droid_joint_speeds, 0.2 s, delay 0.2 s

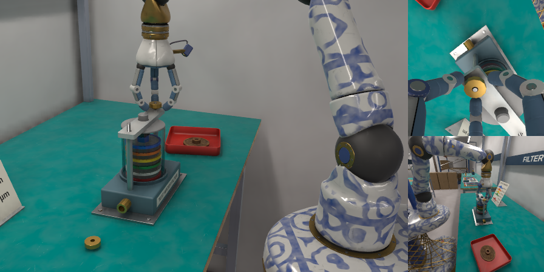R joints 71 29 55 85 -24 79 -112, 455 -263 201, -1 0 -100, -12 99 0, 38, tips 0 -27 147, 23 13 147, -23 13 147. Torso joints 421. Base. Camera 393 639 475, -6 -93 -36, -100 4 5

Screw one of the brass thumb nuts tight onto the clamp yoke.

[0.14, 0.16, 0.32, 0.00, -0.22, 0.09, -0.91, 0.82, 0.000, 0.015, 0.000, -0.010, -0.007, 0.000, 0.011, -0.010, 0.000, -0.002, 0.000, 0.000, 0.00]
